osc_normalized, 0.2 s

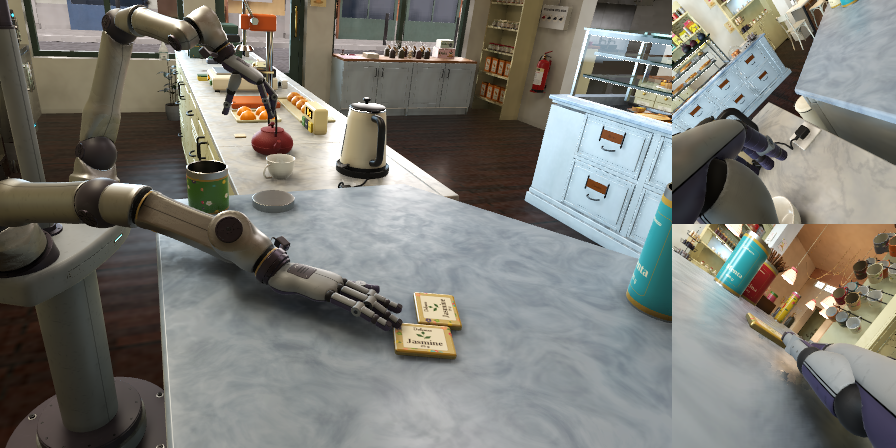R 856 -445 953, 46 -14 -88, 83 -27 48, 29, tips 61 114 82, 33 157 108, 5 162 119, -22 160 106. L 491 219 1149, 0 1 -100, -99 -17 0, 106, tips 17 12 136, 28 -115 137, 5 -116 138, -18 -116 134. Camera 903 -1116 1473, -10 90 -43, 99 14 6

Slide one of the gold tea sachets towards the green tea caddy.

[0.001, 0.111, 0.001, 0.013, 0.014, 0.039, 0.75, 0.000, 0.000, 0.000, 0.000, 0.000, 0.000, 0.000, -0.014, 0.013, 0.000, 0.000, 0.000, 0.000, 0.001, 0.000, 0.000, 0.000, 0.000, -1.00, 0.000, 0.000, 0.000, 0.000, 0.000, 0.000, 0.000, 0.000, 0.000, 0.000, 0.000, 0.000]
